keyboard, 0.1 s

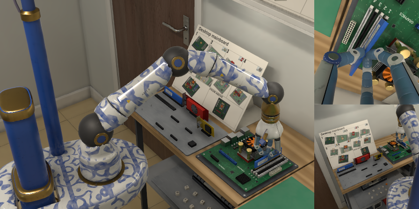R 344 1143 1311, 3 100 -2, -56 3 82, 1, tips 0 -12 146, 5 4 145, -5 4 146. Base. Camera 1212, -2 57 82, 100 4 0

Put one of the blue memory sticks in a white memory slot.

> d2 f2 z36
